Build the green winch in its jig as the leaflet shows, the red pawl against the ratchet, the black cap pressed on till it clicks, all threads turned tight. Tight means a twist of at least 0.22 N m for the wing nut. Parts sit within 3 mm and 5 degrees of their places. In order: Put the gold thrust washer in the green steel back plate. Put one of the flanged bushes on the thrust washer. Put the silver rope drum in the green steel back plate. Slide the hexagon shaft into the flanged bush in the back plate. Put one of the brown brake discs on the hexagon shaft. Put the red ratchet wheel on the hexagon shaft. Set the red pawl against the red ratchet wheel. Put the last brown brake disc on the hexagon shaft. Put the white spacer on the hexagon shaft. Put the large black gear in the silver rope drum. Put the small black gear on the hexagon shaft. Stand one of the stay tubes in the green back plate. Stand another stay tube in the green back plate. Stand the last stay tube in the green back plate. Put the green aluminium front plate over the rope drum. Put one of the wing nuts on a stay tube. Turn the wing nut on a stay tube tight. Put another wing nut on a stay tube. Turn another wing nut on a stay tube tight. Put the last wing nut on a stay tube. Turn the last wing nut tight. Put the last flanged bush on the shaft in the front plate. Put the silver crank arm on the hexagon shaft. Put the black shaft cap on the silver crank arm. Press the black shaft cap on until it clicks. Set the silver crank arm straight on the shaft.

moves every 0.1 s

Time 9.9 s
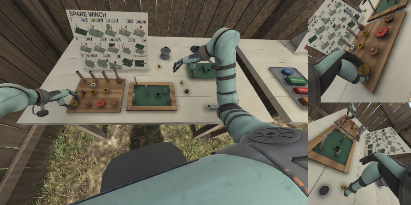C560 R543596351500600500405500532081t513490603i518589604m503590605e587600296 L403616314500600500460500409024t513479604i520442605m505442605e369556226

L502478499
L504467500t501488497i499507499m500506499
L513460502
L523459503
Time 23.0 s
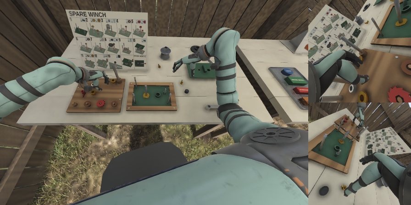C560 R543596350500600500405500532081t513490603i518589604m503590605e587600296 L438607336500600500461500408034t513483604i520436605m505436604e382563258

L506460514500494500500t500504501i500499500m500499501
L508461518500492500500
L508471520500491500500
L508485521501491500500
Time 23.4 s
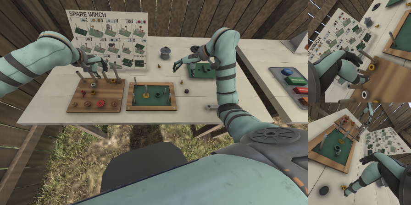C560 R543596350500600500405500532081t513490603i518589604m503590605e587600296 L441592344500600500472500404038t513486605i520435605m505435605e386555266

L507505519501492500500
L506522516500493500500
L504532512500494500500
L503535508501496501500
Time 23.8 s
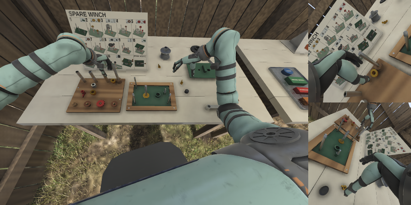C560 R543596350500600500405500532081t513490603i518589604m503590605e587600296 L444600352500600499483499402039t513487605i520435605m505435605e393559271

L502531504501497500500
L501525501
L500516499
L500507498
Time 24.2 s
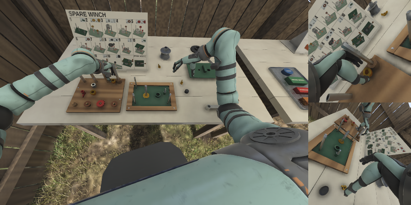C560 R543596350500600500405500532081t513490603i518589604m503590605e587600296 L445611354500600500485500401039t513487605i520435605m505435605e395566272

hold
L499499499
L499499499
hold
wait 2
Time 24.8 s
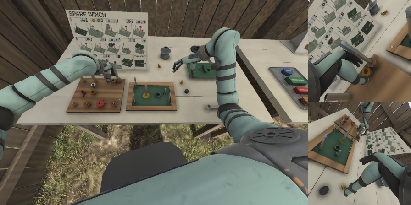C560 R543596350500600500405500532081t513490603i518589604m503590605e587600296 L445612354500600500485500401039t513487605i520435605m505435605e395566271

L500504499
L499510500
L499510499
L500507499
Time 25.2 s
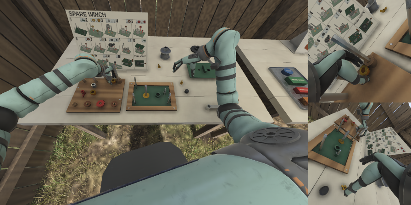C560 R543596350500600500405500532081t513490603i518589604m503590605e587600296 L444616354500600500485500401039t513487605i520435605m505435605e396568271

L500503499
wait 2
Lt500497500i500502500m500503500
Lt500494500i500504500m500505500
Li500504500m500505500
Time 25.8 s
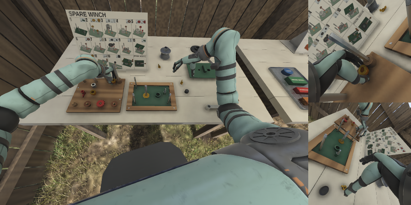C560 R543596350500600500405500532081t513490603i518589604m503590605e587600296 L444617354500600500485500401034t513484605i520437605m505437605e396569271

Lt500495500i500504500m500505500
Lt500495500i500504500m500505500
Li500504500m500505500
Lt499500500i500504500m501500500
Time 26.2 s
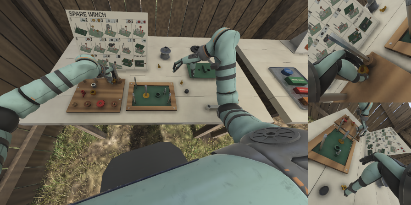C560 R543596350500600500405500532081t513490603i518589604m503590605e587600296 L444617354500600500485500401026t513480605i520441605m505442606e396569271

Lt500497499i500501500m500501499
Lt500492498i500501500m500503499
Lt501487497i500503499m500506498
Li499504499
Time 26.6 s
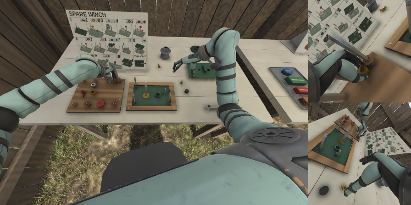C560 R543596350500600500405500532081t513490603i518589604m503590605e587600296 L444617354500600500485500401024t513479604i520442605m505442605e396569271

Li499505499m500507498
hold
hold
L500495499
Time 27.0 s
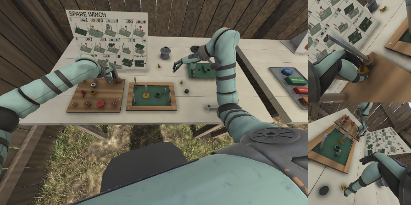C560 R543596350500600500405500532081t513490603i518589604m503590605e587600296 L444617354500600500485500401024t513479604i520442605m506442605e396569271

L500489499
L500477498
L500466498
L500459499
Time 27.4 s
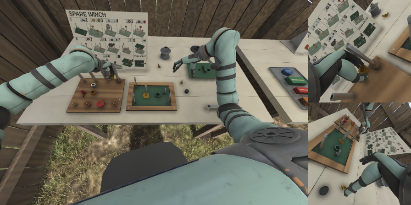C560 R543596350500600500405500532081t513490603i518589604m503590605e587600296 L444606354500600500485500401024t513479604i520442605m506443605e395565272

L501455499
L502455498
L505456497500501500500
L514457494500503500500
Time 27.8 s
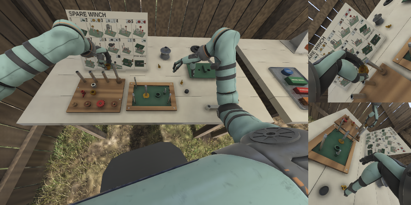C560 R543596350500600500405500532081t513490603i518589604m503590605e587600296 L447587353500600500484500401024t513479604i520442605m506443605e394554274

L524459491500504500500
L535466487500505500500
L543476484500506500500
L548486483500507500500
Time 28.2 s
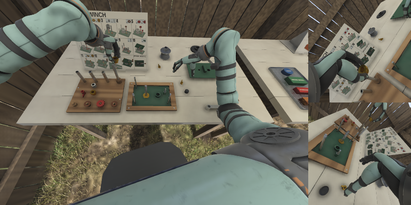C560 R543596350500600500405500532081t513490603i518589604m503590605e587600296 L463575348500600500476500403024t513479604i520442605m506443605e399546278

L549494483500508500500
L549500482500508500500
L548506482500507500500
L546514483500507499500
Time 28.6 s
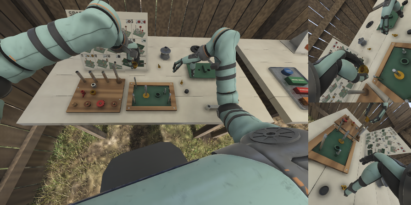C560 R543596350500600500405500532081t513490603i518589604m503590605e587600296 L485577340499600500465500406024t513479604i520442605m506443605e409544285

L543522484500507499500
L539528485500507500500
L537532486500506500500
L534535487500505499500
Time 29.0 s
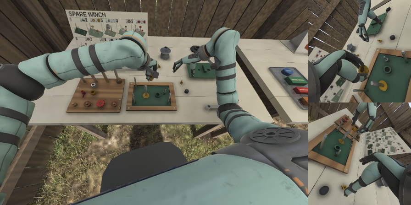C560 R543596350500600500405500532081t513490603i518589604m503590605e587600296 L502590335499600500456500410024t513479604i520442605m506443605e420551289

L529537489500505499500t502489498
L520538491
L511537494501502500500
L504531497
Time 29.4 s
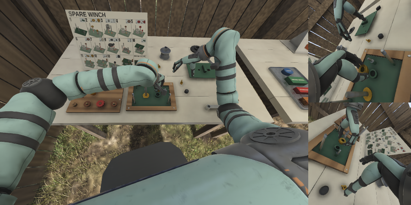C560 R542596350500600500405500532081t513490603i518589604m503590605e587600296 L510607332499600500452500412024t514479605i520442605m506443605e427563289

L500523498
L500514498500500499500
L500506499
L499501499
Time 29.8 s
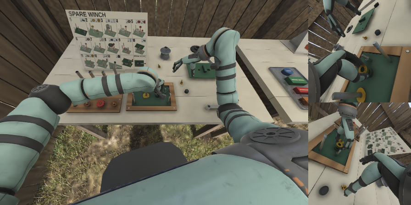C560 R543596350500600500405500532081t513490603i518589604m503590605e587600296 L510613332500600500452500412024t514479605i520442605m506443605e428568288

hold
hold
Lt499489497
hold
hold
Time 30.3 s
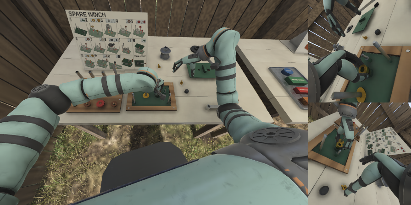C560 R543596350500600500405500532081t513490603i518589604m503590605e587600296 L510614332500600500452500412024t514479605i520442605m506443605e428568288

hold
hold
L499498499
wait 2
L499500499
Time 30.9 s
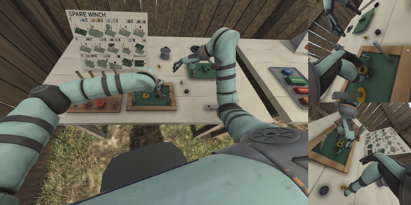C560 R543596350500600500405500532081t513490603i518589604m503590605e587600296 L510614332500600500452500412024t513479605i520442605m506443605e428568288

L500501499
L500502499
L499503499
L499503498
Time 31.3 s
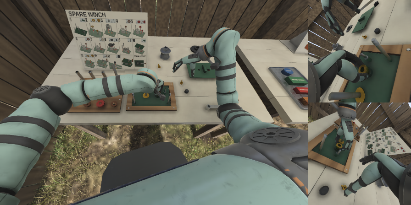C560 R543596350500600500405500532081t513490603i518589604m503590605e587600296 L510615332500600500452500412024t513479605i520442605m506443605e428569288

L499502498
hold
hold
L500500499
hold
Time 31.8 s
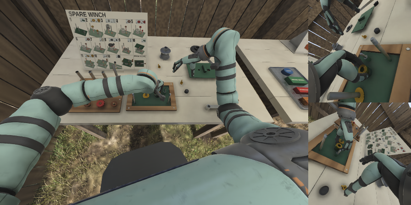C560 R543596350500600500405500532081t513490603i518589604m503590605e587600296 L510616332500600500452500412024t513479604i520442605m506443605e428569288

hold
Lt500492498i500504499m499505498
Lt500497500i500501500m500502500
Lt500501500i500499500m500499500
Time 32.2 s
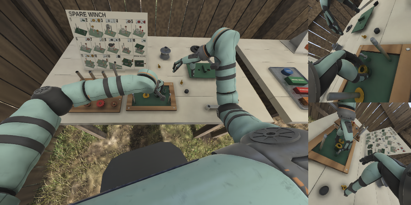C560 R543596350500600500405500532081t513490603i518589604m503590605e587600296 L510616332500600500452500412024t513480605i520442605m505443605e428569288

Lt500501500i500498500m501498500
Lt500501500i500498500m500498500
Lt500502500i500497500m500497500
Li500498500
hold
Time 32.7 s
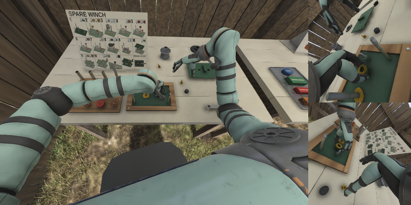C560 R543596350500600500405500532081t513490603i518589604m503590605e587600296 L510616332500600500452500412031t513482605i520439605m505439606e428569287

hold
hold
L499497498
L499494498
L499491498
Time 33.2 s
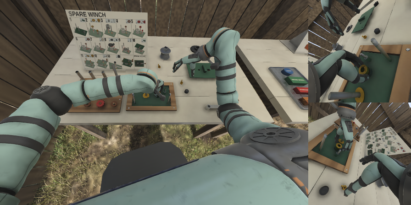C560 R543596350500600500405500532081t513490603i518589604m503590605e587600296 L510615332500600500452500412031t513483605i520438605m505438606e428569288

L499490498
L500491498
L500494499
hold
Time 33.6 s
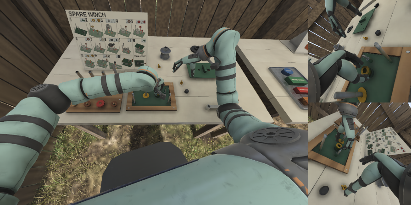C560 R543596350500600500405500532081t513490603i518589604m503590605e587600296 L510612332500600500452500412031t513483605i520438605m505438606e428567288

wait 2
Lt499494500i500506500m500506500
Li500511500m500511500
Lt500494500i500508500m500506500
Lt500495500i500506500m500506500
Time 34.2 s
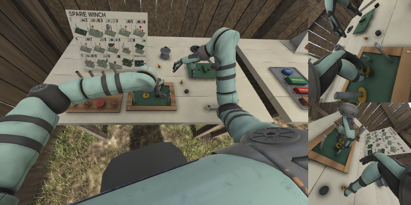C560 R543596350500600500405500532081t513490603i518589604m503590605e587600296 L510612332500600500452500412018t513477605i520447606m505447606e428567288

Lt500495500
Lt500499499m500502499
Lt501489496i499506498m500506497
Lt500498500i500501500m500501500
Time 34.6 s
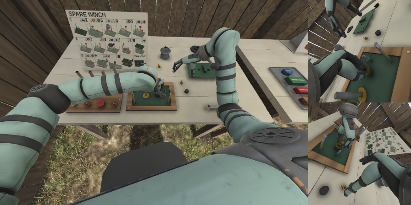C560 R543596350500600500405500532081t513490603i518589604m503590605e587600296 L510612332500600500452500412008t513472604i520451605m506450605e428567288

Li500499500
Lm500498501
hold
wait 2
L499500499
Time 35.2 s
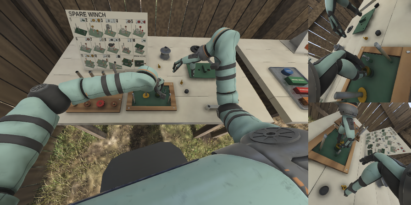C560 R543596350500600500405500532081t513490603i518589604m503590605e587600296 L510612332500600500452500412009t513472605i520450605m506450605e428567288

L499503499
L499506498
L500508498
L500510499
